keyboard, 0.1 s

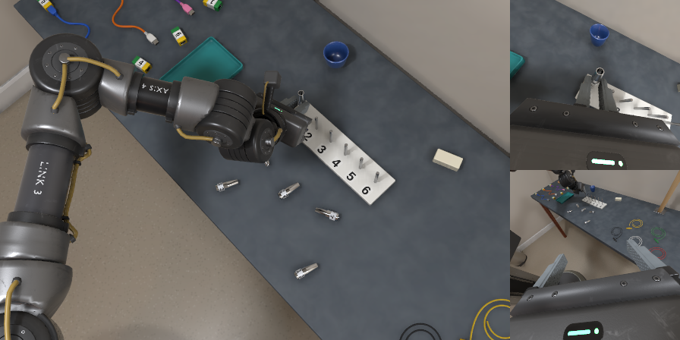R 41 715 -290, 0 50 86, 100 -5 3, 110. L -30 958 483, 39 68 62, 84 1 -54, 15. Camera 1038, -11 93 34, 99 12 0

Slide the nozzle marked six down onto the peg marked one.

L> f2 x6
